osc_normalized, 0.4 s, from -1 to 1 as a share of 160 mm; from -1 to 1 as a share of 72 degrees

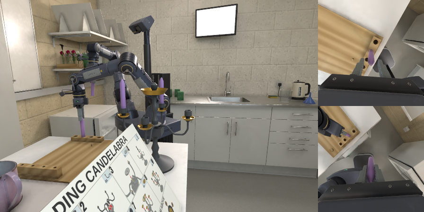R 304 -198 1243, 11 0 -99, 0 -100 0, 20. L 472 -34 1050, 0 0 -100, -57 -82 0, 40. Base. Camera 904 1024 1330, -70 -69 -20, -70 72 -1

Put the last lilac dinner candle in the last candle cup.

[0.000, 0.000, 0.000, 0.000, 0.000, 0.000, 1.00, -0.004, 0.000, -0.229, 0.000, 0.000, 0.000, 0.27, 0.000, 0.000, 0.000]
